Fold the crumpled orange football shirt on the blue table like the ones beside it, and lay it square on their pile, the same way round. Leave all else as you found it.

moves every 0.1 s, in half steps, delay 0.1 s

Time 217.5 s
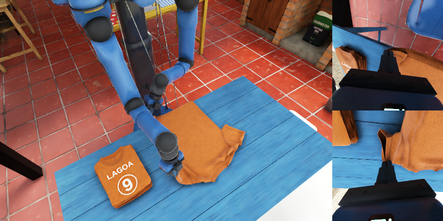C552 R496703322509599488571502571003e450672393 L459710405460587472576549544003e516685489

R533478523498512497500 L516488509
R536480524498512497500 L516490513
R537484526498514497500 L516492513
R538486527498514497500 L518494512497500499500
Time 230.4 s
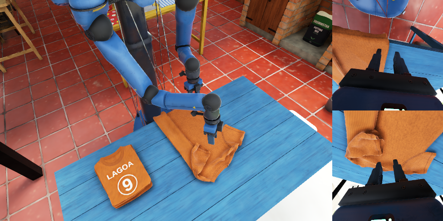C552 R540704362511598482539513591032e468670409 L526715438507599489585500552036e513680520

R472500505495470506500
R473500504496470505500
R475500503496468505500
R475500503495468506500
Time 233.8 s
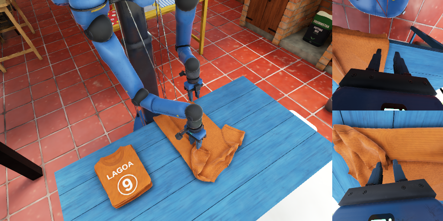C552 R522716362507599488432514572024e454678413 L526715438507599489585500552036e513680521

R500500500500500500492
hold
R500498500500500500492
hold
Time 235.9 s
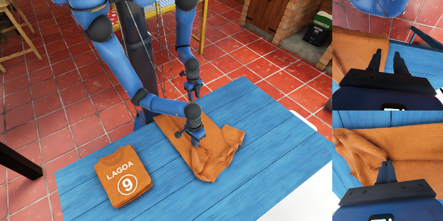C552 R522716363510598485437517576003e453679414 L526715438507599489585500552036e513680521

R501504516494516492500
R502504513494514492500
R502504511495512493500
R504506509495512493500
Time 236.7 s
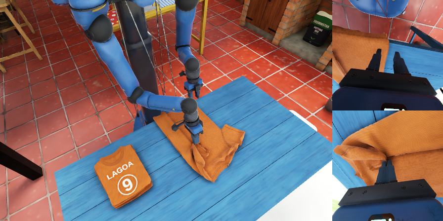C552 R523718368516596475456529585003e447682420 L526715438507599489585500552036e513680521

R502508506495512493500
R502508503495510493500
R502506503
hold
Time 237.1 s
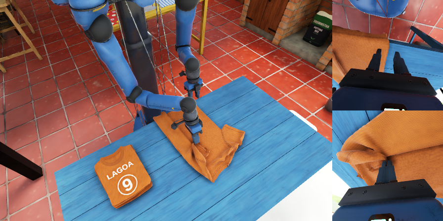C552 R524720369519594471463534587003e444683422 L526715438507599489585500552036e513680521

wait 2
R500500500502502499500
hold
R500498500500500500500
hold
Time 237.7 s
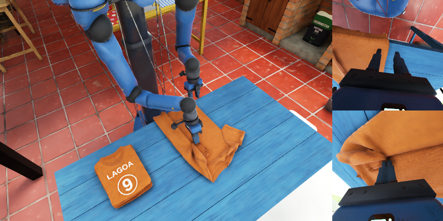C552 R524720369519594472464534587003e444683422 L526715438507599489585500552036e513680521

R500500500
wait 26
R502496496501500502500
R504494492504500502500
R506494491507500503500
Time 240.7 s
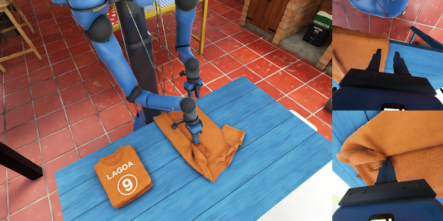C552 R524720368518594472464533587003e445682422 L526715438507599489585500552036e513680521

R506496491505500504500
R506498491505502504500
R506500491505502504500
R506500491505500504500
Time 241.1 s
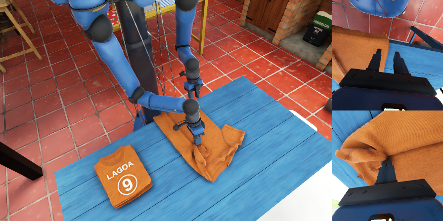C552 R526719366516596476463528589003e449681419 L526715438507599489585500552036e513680521

R507502493507500503500
R510502493507500503500
R510502493505500504500
R507504495504500502500
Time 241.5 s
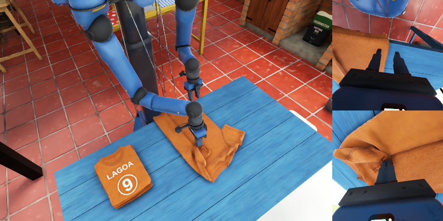C552 R527720365513597481462523590003e453679416 L526715438507599489585500552036e513680521

R505504497504500502510
R502502499504500502505
R500500500501500502508
hold
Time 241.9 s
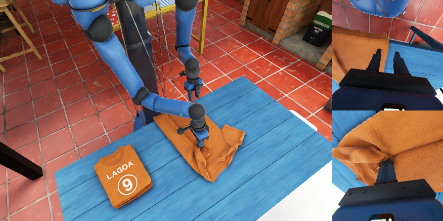C552 R528721364511598483462520590013e455678415 L526715438507599489585500552036e513680521

hold
R500498500
hold
hold
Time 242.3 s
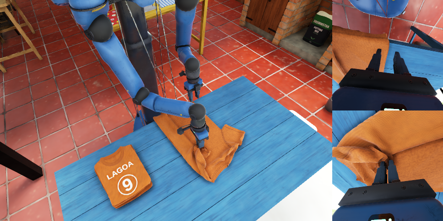C552 R528721364511598483462520590011e455678415 L526715438507599489585500552036e513680521

R500500500500500500505
hold
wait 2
R500498500
R498496501499500498500
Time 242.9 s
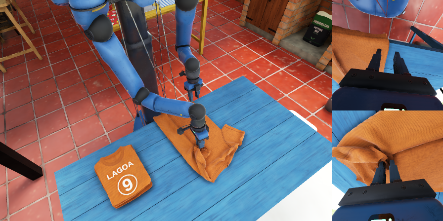C552 R528721364511598483462520590016e455678415 L526715438507599489585500552036e513680521

R499492503
R499486506499500498500
R499480506497500499500
R498478508497500499500
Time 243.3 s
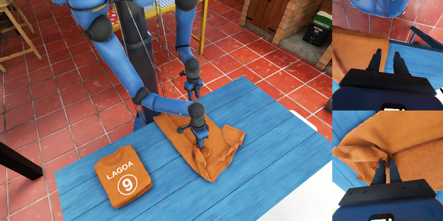C552 R528719364512598482462521590016e454678415 L526715438507599489585500552036e513680521

R498476508499500498500
R502478506499500498500
R503480505499502498503
R504482502501510497500
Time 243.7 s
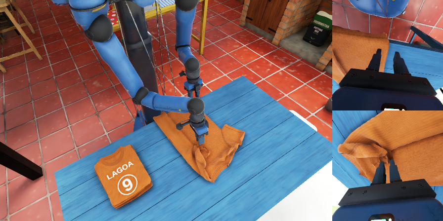C552 R528713366513597481463523590016e454679416 L526715438507599489585500552036e513680521

R504484499502518496505
R506484498502522496500
R509484499502522496500
R512484497502522496500
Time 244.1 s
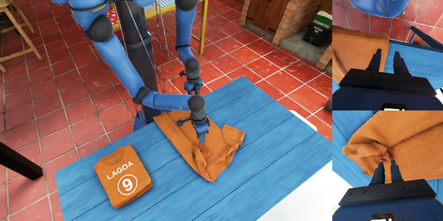C552 R529710366513597480474523594021e455678415 L526715438507599489585500552036e513680521

R513486494504522495505
R513486491504522495500
R517486489502522496500
R518488490502522496500
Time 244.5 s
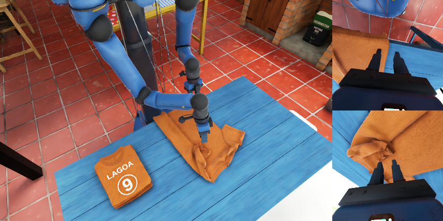C552 R532707365514597480491521597026e458676414 L526715438507599489585500552036e513680521

R519488489504522495504
R521488488504522495500
R520490486502520496500
R512494492
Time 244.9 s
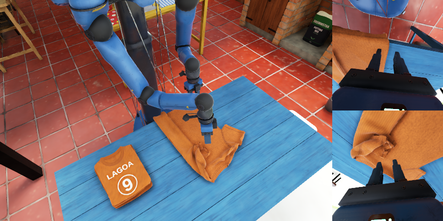C552 R536704362513597480508519598030e463674411 L526715438507599489585500552036e513680521

hold
R500498500500500500500
hold
R499500496502502499500
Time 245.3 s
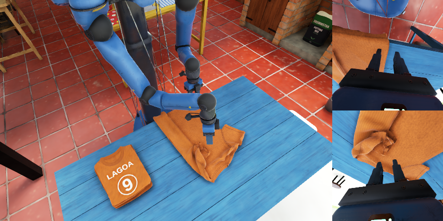C552 R538703361513597480513518597030e465673410 L526715438507599489585500552036e513680521

R494502477503510498500
R489500459503518498500
R486500451503522498500
R486500451503524498503
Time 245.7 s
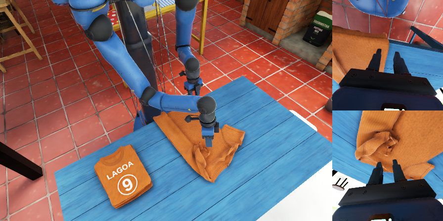C552 R537704357513597481521516596030e465672408 L526715438507599488585500552036e513680521

R488500455504524495500
R488502457504522495500
R488502457503522498500
R489502459503524498500
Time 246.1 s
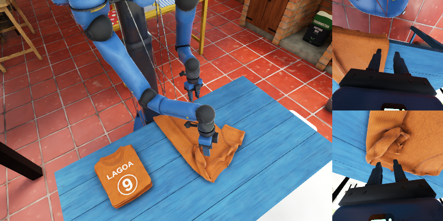C552 R534704346512598482538513592033e465670403 L526715438507599488585500552036e513680521

R490502464505524497500
R491502465505522497500
R491504470503522498500
R491504472503524498503
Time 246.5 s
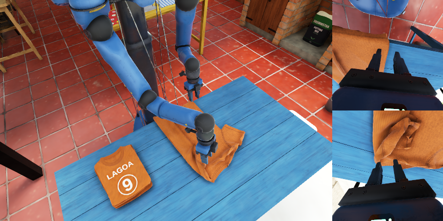C552 R532705338511598483554508584033e466667398 L526715438507599489585500552036e513680521

R494502473503524498500
R495504475505522497500
R494506480504522495500
R496506483502522496500
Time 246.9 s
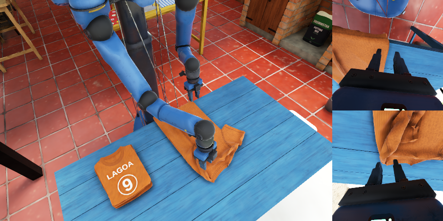C552 R530706332510598485568505573033e467665394 L526715438507599488585500552036e513680521

R495506486503522498500
R497504488503522498500
R499510491503516498500
R500514493503506501500
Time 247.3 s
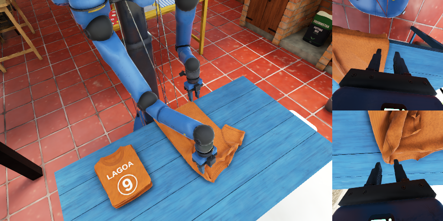C552 R529707328510598485580501560036e467663392 L526715438507599489585500552036e513680521

R498518494503502501500
R498524494503504501500
R499530496
R499532496501502502500
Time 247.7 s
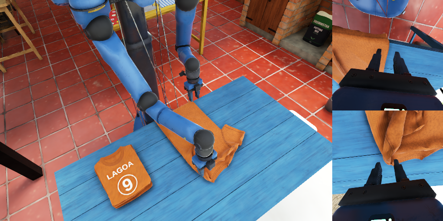C552 R529712327509599487582500557036e467662390 L526715438507599489585500552036e513680521

R499532498503504501500
R499530498
R500520500
R500506500
